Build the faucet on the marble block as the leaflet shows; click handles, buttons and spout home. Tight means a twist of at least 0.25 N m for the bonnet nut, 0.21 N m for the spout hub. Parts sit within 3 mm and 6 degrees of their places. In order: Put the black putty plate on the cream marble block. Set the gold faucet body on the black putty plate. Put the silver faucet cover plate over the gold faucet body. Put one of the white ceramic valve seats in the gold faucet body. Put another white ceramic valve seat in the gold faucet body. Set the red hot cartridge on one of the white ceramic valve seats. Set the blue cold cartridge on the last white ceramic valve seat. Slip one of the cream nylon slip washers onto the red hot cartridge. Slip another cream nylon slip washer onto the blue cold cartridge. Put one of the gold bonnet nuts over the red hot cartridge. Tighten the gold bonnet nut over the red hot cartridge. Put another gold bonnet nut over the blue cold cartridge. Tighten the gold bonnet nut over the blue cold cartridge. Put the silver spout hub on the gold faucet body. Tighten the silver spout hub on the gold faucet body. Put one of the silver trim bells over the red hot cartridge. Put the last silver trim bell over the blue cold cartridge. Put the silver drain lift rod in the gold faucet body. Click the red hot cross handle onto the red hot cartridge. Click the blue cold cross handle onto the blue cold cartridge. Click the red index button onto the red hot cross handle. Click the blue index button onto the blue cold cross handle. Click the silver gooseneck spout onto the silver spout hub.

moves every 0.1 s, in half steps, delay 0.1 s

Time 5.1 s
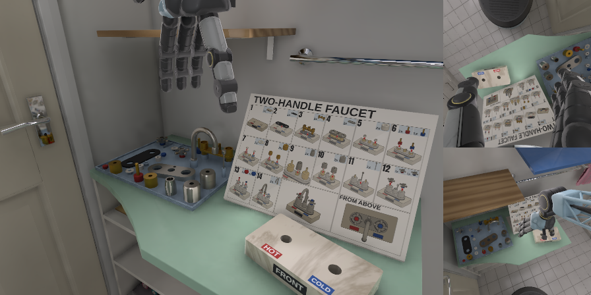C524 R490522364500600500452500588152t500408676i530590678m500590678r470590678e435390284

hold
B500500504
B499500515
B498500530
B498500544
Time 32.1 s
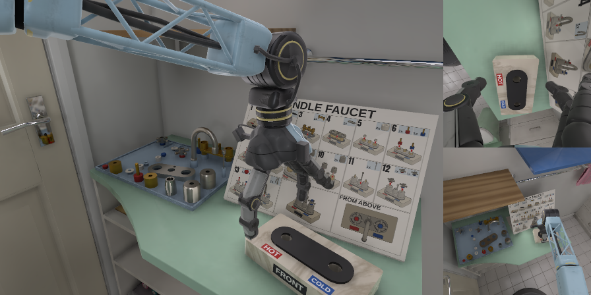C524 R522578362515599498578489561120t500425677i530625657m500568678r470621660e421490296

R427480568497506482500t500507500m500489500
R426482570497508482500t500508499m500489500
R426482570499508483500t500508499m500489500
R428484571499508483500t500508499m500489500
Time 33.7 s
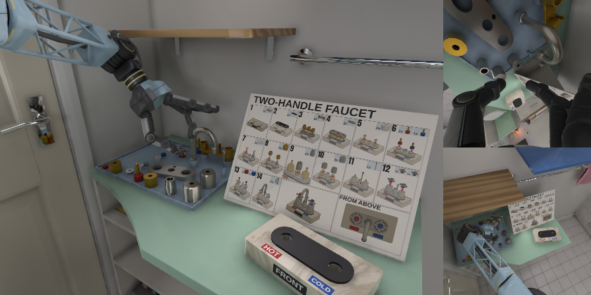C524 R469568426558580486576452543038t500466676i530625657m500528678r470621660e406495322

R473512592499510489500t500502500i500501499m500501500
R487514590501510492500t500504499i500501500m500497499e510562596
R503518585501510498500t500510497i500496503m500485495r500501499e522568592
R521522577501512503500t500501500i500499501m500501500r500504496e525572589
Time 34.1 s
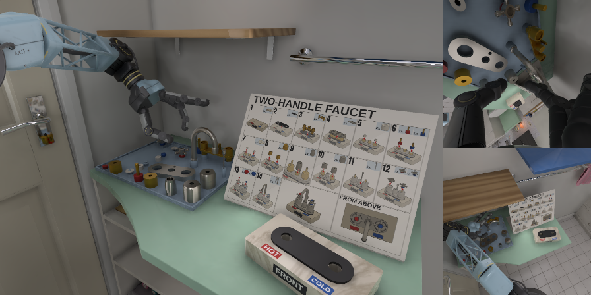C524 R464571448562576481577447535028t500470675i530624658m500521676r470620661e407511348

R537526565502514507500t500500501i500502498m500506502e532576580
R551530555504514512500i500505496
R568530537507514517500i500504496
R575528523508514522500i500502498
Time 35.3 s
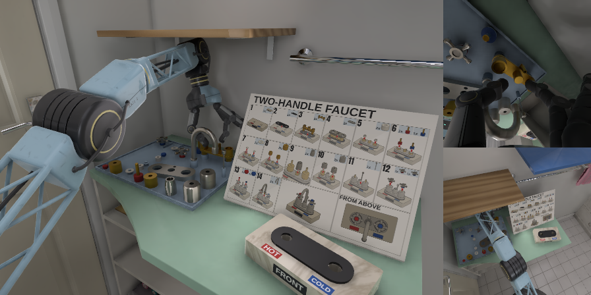C524 R492583460518597485598483507034t500470676i530625657m500527678r470620661e438540366

R508504501510504514500
R506504500510504514500
R506506500508504513500
R502506501507504511500
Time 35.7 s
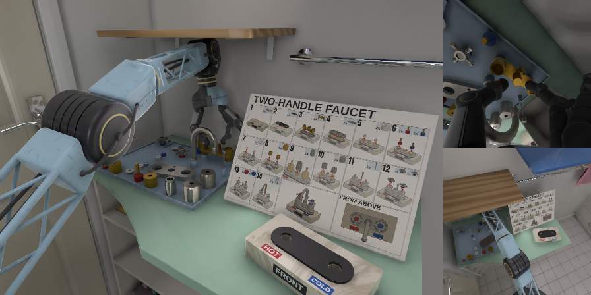C524 R493584461508599491600492503034t500470676i530625657m500527678r470620661e442539363

R502504501506502506500
R500502500
hold
hold
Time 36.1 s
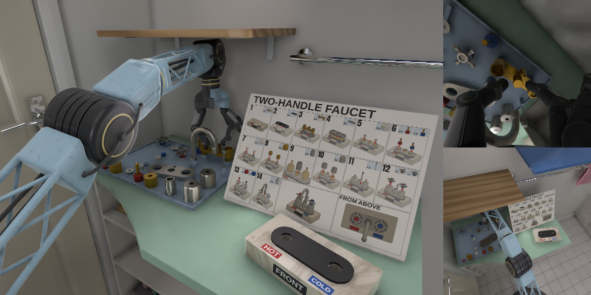C524 R493585461505600494600495502034t500470676i530625657m500527678r470620661e443538362

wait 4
R503500499
hold
hold
hold
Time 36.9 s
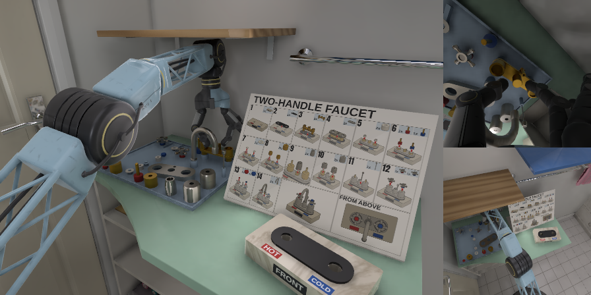C524 R493585461505600494600495502034t500470676i530625657m500527678r470620661e444538361

R503506499
R503512497499502502500
R503512497
R503512499
hold
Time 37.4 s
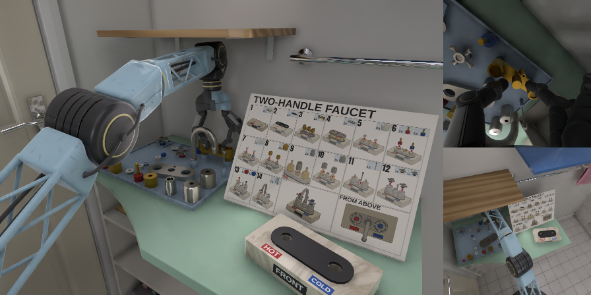C524 R494587460505600493600496501034t500470676i530625657m500527678r470620661e444538361

hold
hold
Rt500503500m500497500
Rt500505500m500495500
Rm500495500
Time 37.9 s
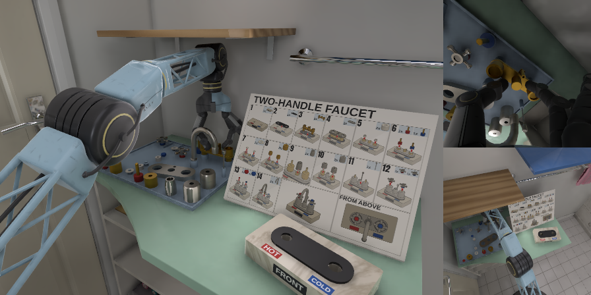C524 R494588460505600493600496501031t500471676i530625657m500526678r470620661e444538361

Rt500505500m500495500
Rt500505500m500495500
Rt500505500m500495500
Rt500499500m500495500
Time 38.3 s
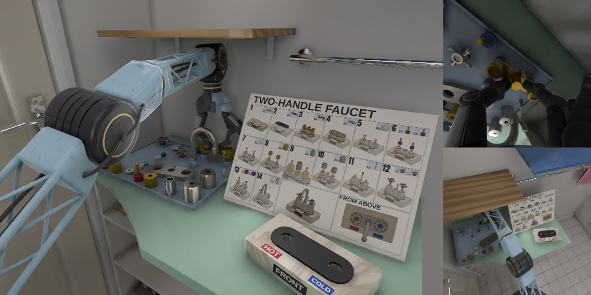C524 R494588460505600493600496501021t500476676i530625657m500520678r470620661e444538361

Rt500505498i500499501m500493497
Rt500516494i500494505m500476489r500502498
Rt500527488i500493506m500463479r500498502
Rt500529486i500493506m500459476r500495504
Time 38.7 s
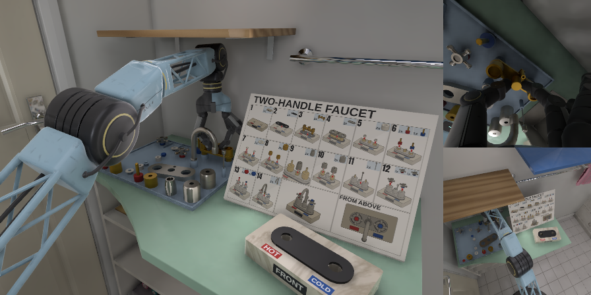C524 R494588460505600493600496501016t500478675i530622659m500517677r470619662e444538361

Rt500529486i500492506m500459476r500494505
Ri500492506r500493505
Ri500492506r500494504
Rt500528487i500492505
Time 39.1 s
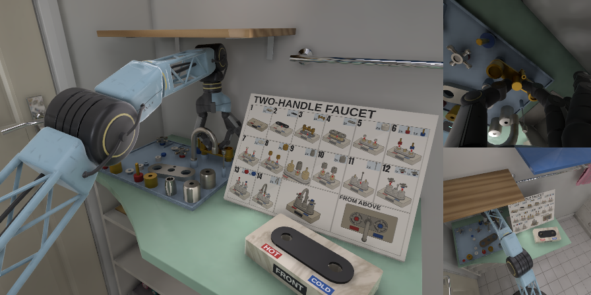C524 R494588460505600493600495501015t500479675i530612667m500517677r470608670e444538361

Ri500492505
hold
Ri500494504r500503498
R500496500
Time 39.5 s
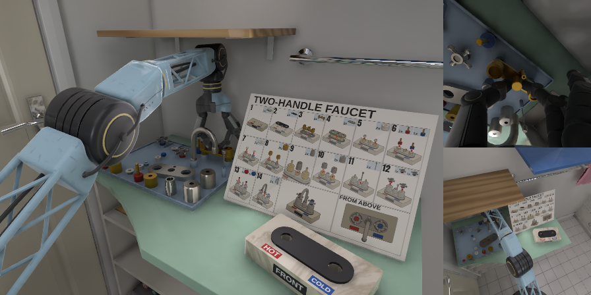C524 R494588460505600493600495501015t500479675i530604673m500517677r470604673e444538361

hold
Ri500500499m500458476
hold
R501496498i500500499
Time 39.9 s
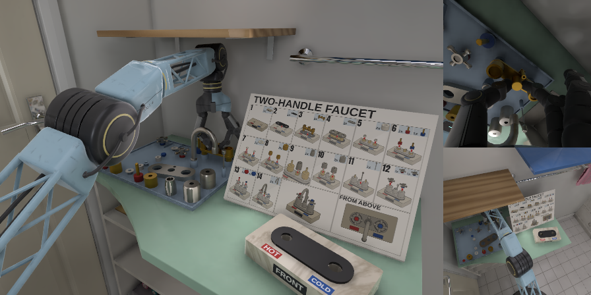C524 R494588460505600493600496501015t500479675i530600674m500517677r470604673e444538361

R501484498i500496502
R498474499i500494503
R496476501499500497500
R496482501499500496500
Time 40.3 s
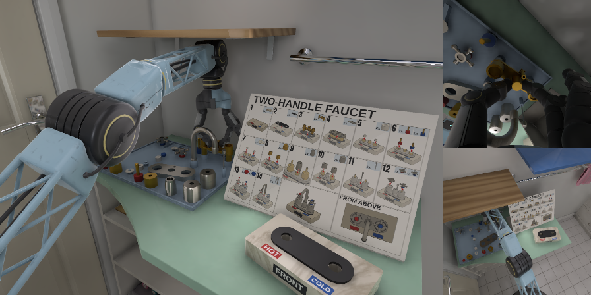C524 R494584460505600493600495501015t500479675i530596676m500517677r470604673e444539362

R496490501498500493500
R496492501498500493500
R494494504496500492500
R495492503497500491500
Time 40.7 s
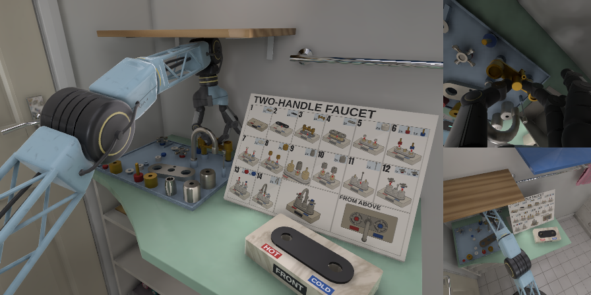C524 R493583461510599492599490501015t500479675i530595676m500517677r470604673e441539363

R491494501496500488500
R489490501496500488500
R488490504496500488500
R491490503494500485500
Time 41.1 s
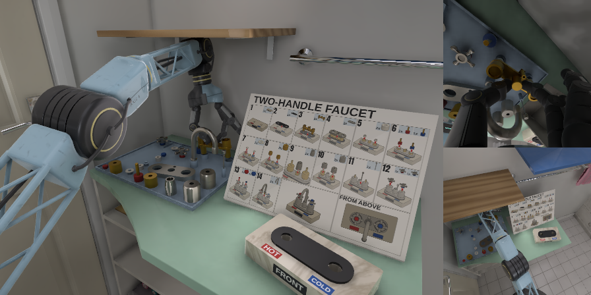C524 R491581461519598488598481501015t500479675i530595676m500517677r470604673e437537364

R488490504494498485500
R491488503496498488500
R491488503496500488500
R489488503494500485500
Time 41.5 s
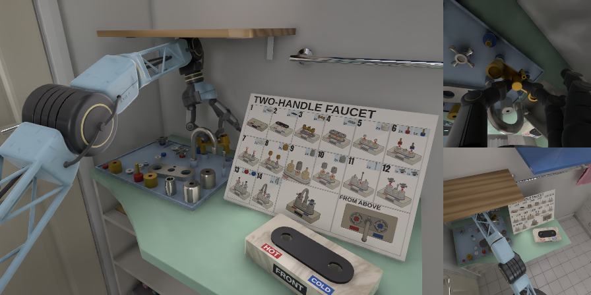C524 R490580462527595485596473503015t500479675i530595676m500517677r470604673e433536365

R488486504494500485500
R491486503496500488500
R492488504497500489500
R492490504497500489500
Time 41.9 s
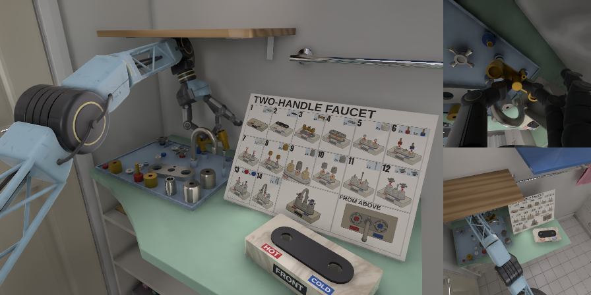C524 R488577463536592482593464504015t500479675i530595676m500517677r470604673e428537367

R495490503501502485500
R496494505502502482500
R494490504503502478500
R496492507506502477500
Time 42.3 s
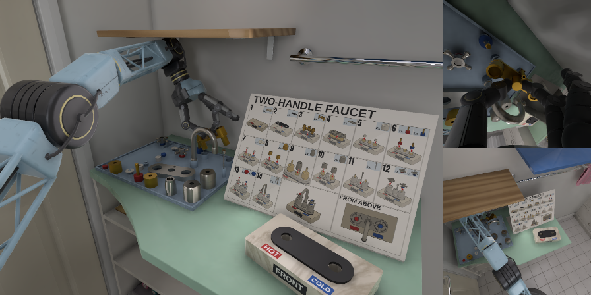C524 R487576464546587482588453503015t500479675i530595676m500517677r470604673e424534367

R494490504508502477500
R496488501507502479500e477470482
R494486498507500479500
R496480494508500475500
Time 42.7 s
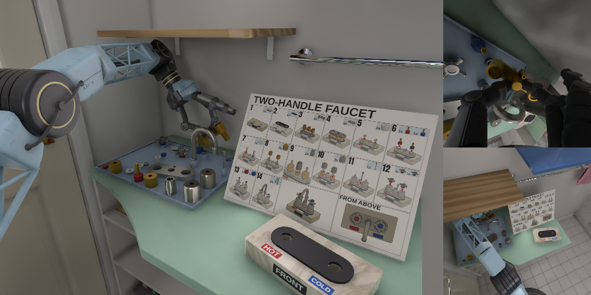C524 R487574465560579485580440499015t500479675i530595676m500517677r470604673e418528364

R492470487513502473500
R491462476518502472500
R492450460520500471500e472430427
R495440446522500473500e480426413
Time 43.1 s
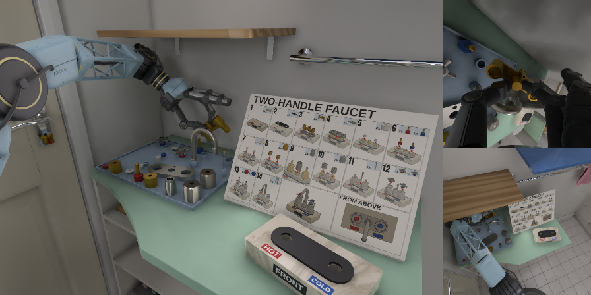C524 R486568461574566492566425490015t500479675i530595676m500517677r470604673e410519356

R499438432523500480500
R499440426521500488500
R507450422516500495500
R516460421512500502500
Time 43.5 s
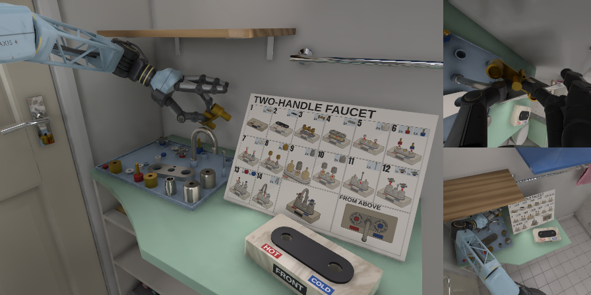C524 R486554445583556503555420477014t500479675i530595676m500517677r470605673e404500331

R520468420508502507500
R523474419506502513500
R529482413505502516500
R536488405502502520500
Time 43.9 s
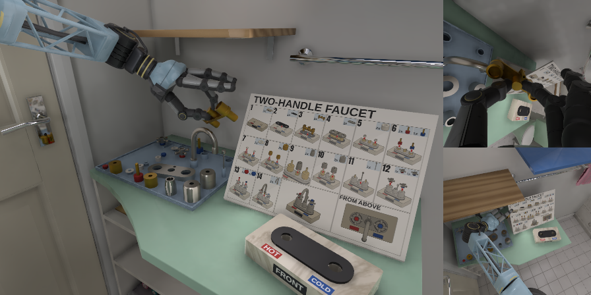C524 R491549427578562506561426472014t500479675i530595676m500517677r470605672e404492314

R540494404501502523500
R546502406498502525500
R551506405497500527500
R551512405497500527500
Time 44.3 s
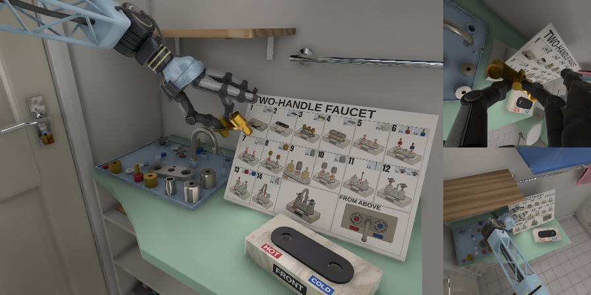C524 R501550406566575505573438473014t500479675i530595676m500517677r470605672e405488300

R552516408497502527500
R553520412495502528500
R556522413494500530500
R556522413495500528500
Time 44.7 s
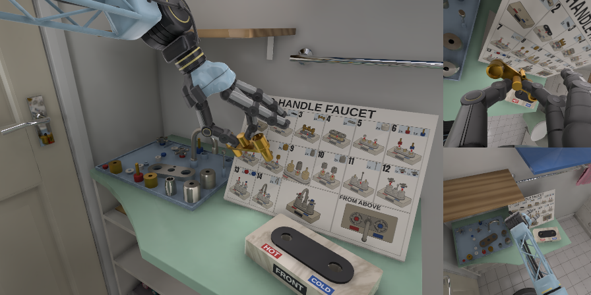C524 R512555386548587502585454474015t500479675i530595676m500517677r470605672e408487294

R556526413495502528500
R558528416493500527500
R560530415493500527500
R558532416493500527500
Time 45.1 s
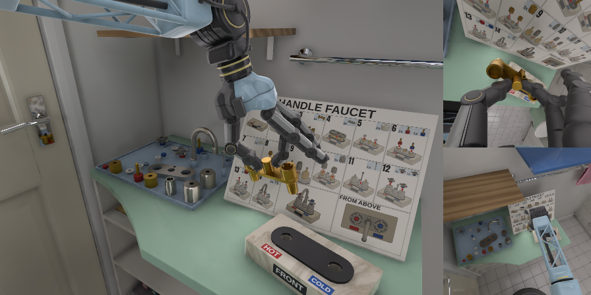C524 R522561370532595499592469476015t500479675i530595676m500517677r470605672e413488295

R556532420495500528500
R554532425494500525500
R547530435495500522500
R536528449496502518500
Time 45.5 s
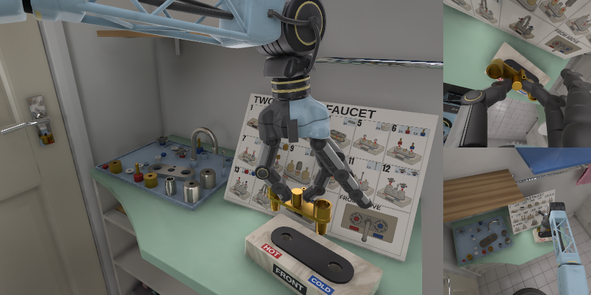C524 R535569352510599495597489477015t500479675i530595676m500517677r470605672e428492300

R525524462496502513500
R516520476497500508500
R508510490
hold
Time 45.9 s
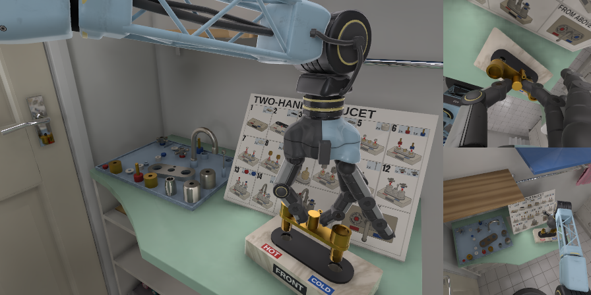C524 R539574346503600493597495477015t500479675i530595676m500517677r470605672e433495301

hold
hold
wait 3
R498500499
hold
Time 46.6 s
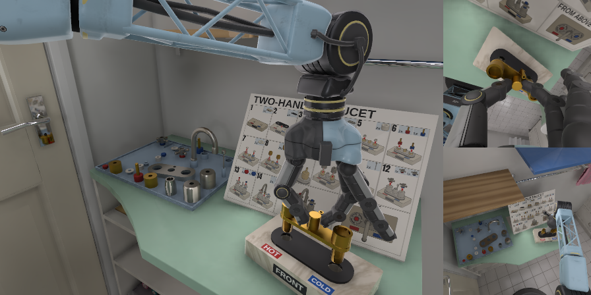C524 R539574346504600493597495477015t500479675i530595676m500517677r470605672e433495301

hold
hold
R499500502498500499500
R499504504496498499500
R499508504495498496500
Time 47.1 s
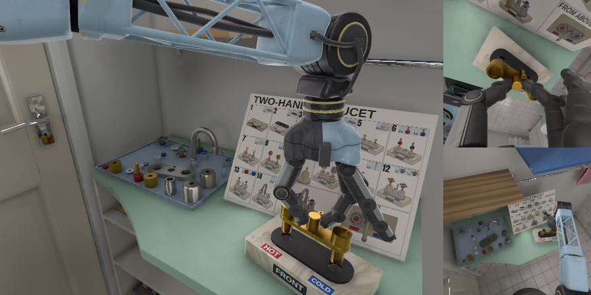C524 R539574346504600492597494477015t500479675i530595676m500517677r470605672e433495302

R497510501
R497508501498500499500
R500508500
R500508500
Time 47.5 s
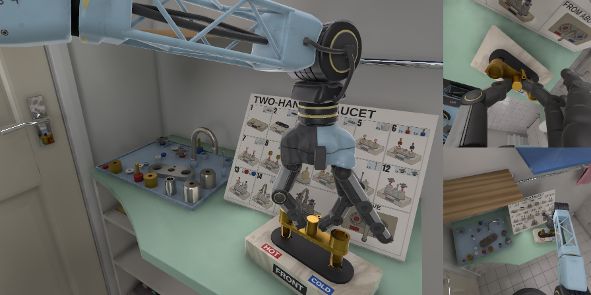C524 R539577347505599490597493478015t500479675i530595676m500517677r470605672e433495302

R500508500
R500510500
R500510500
R498508499
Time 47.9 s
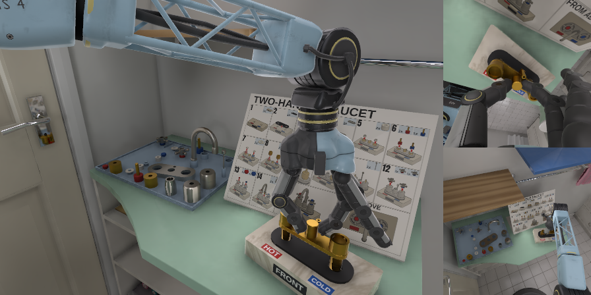C524 R539579346505599490597493478014t500480675i530595676m500517677r470605672e433495302

R497510501
R499496502
hold
hold
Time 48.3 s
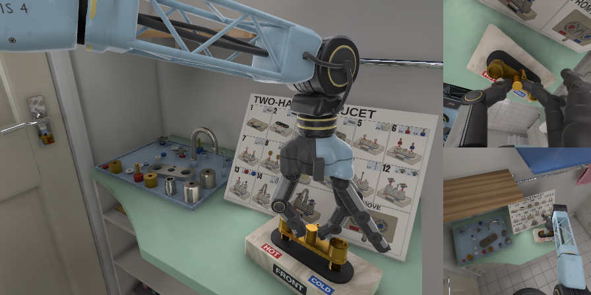C524 R539580347505599490597493478014t500480675i530595676m500517678r470605672e433495302

hold
Rt500527487m500457474
hold
hold
R500502500
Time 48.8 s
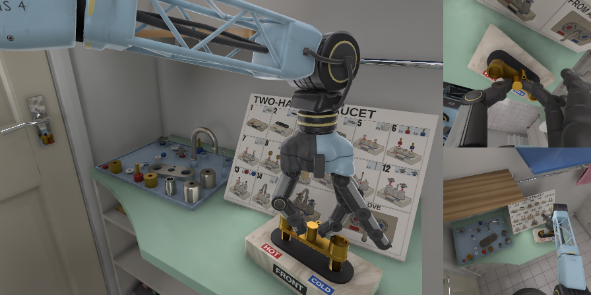C524 R539580346505599490597493478014t500480675i530595676m500517677r470605672e433495302

R500508500
R500510500
R497508501
R497508501
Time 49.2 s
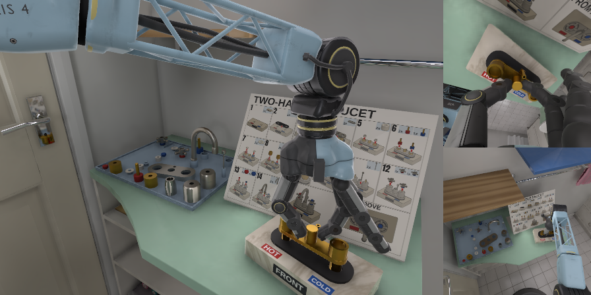C524 R539582347505599490597493478014t500480675i530595676m500517677r470605672e434495303

R498508499
R500510500
R499510502
R499510502
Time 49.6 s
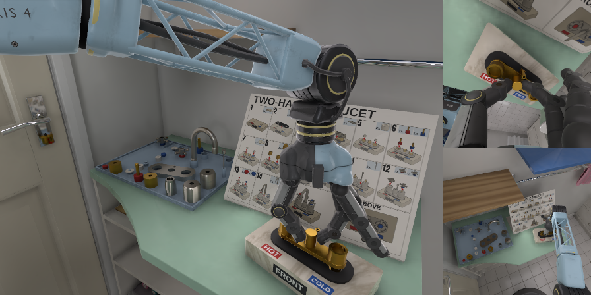C524 R539585347505599490597493478014t500480675i530595676m500517677r470605672e434495303

R498508499
R498508499
R499508502
R499496502
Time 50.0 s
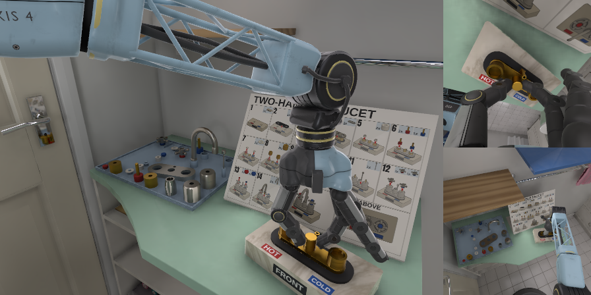C524 R539586346505599490597493478014t500480675i530595676m500518677r470605672e434495303

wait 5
R499500504t500515494m500474488r500502499
Rt500501499m500497499r500501500
Rt500499500m500500501
Rm500499500
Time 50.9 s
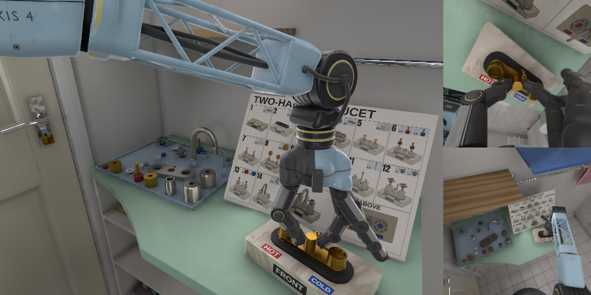C524 R539586346505599490597493478016t500479675i530595676m500519678r470606672e434495303

Rt500499500m500499499
Rm500499499
Rt500495500i500502499m500503499r500502499
Rt500491500i500515492m500508499r500508494
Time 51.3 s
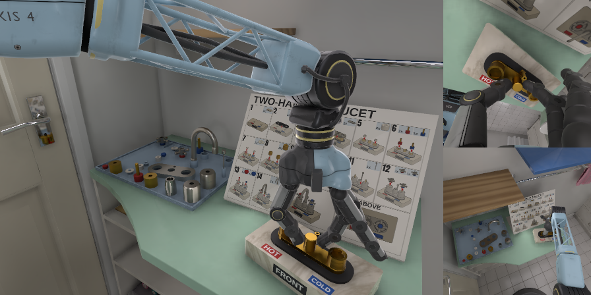C524 R539586347505599490597493478022t500477675i530595676m500521678r470605672e434495303

Rt500493500i500520488m500508499r500510493
Rt500497501i500520487m500505500r500515489
R501494498t500499501i500515489m500501501
R501484498i500510492r500509493
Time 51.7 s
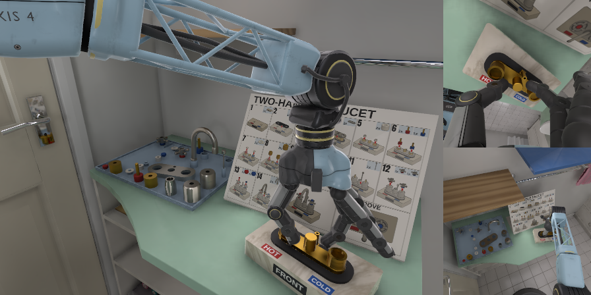C524 R539585347505599490597493478035t500470676i530618663m500528678r470619662e434495303

R500476500i500506495r500505495
R500478500m500499500r500503497
R500484500i500502498r500504497
Rr500503497
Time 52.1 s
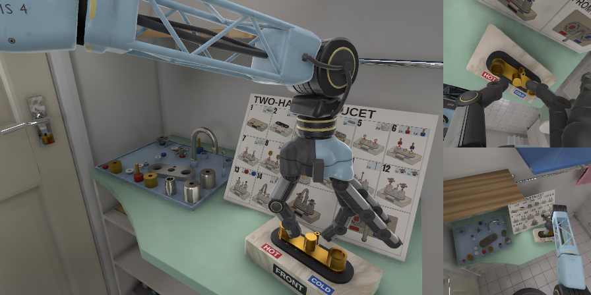C524 R539581347505599490597493478034t500470676i530624658m500528678r470621660e433495303

Rr500503497
hold
hold
Rt500498501i500499501m500502501r500500501
Rt500484505i500492507m500516504r500492506
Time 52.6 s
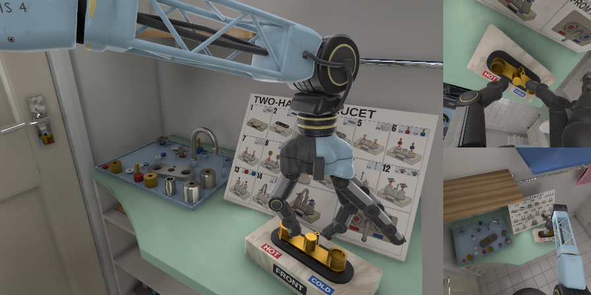C524 R539581347505599490597493478035t500470676i530624657m500528679r470625657e433495303

Rt500462506i500480515m500538505r500480515
Rt500448501i500472518m500547501r500476516
Rt500453495i500474514m500542496r500483510
Rt500471494m500527495r500493503
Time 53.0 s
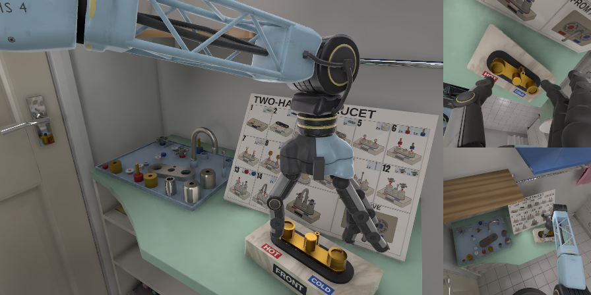C524 R539581347505599490597493478129t500423681i530598675m500575682r470596677e433495303

Rt500484495i500493503m500515496r500500499
Rt500491497m500507498r500504497
Rt500495498r500506496
R497496501t500501499i500496500m500498499r500497497
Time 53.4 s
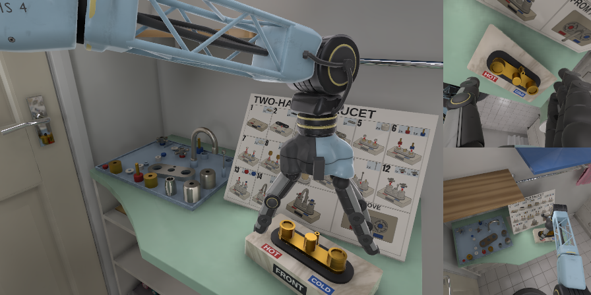C524 R539581347505599490597493478152t500408676i530591678m500590678r470590680e433495303

R494488504500498500500t500507500i500492500m500494500r500494498
R488484511500494500500t500509500i500490500m500491500r500490498
R481486519500490500500t500510500i500490500m500490500r500493498
R472490527500488500500t500510500i500490500m500490500r500492499
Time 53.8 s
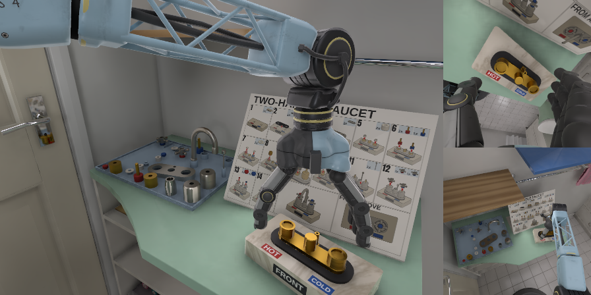C524 R536578349506599490598493482140t500417676i530579678m500580679r470580679e432494302

R464492532499484502500t500508500i500490500m500490500r500491500
R458496539501480503500t500507500i500490500m500490500r500490500
R453500546501478503500t500506500i500489500m500489500r500490500
R450500549501478503500t500507500i500489500m500489500r500489500
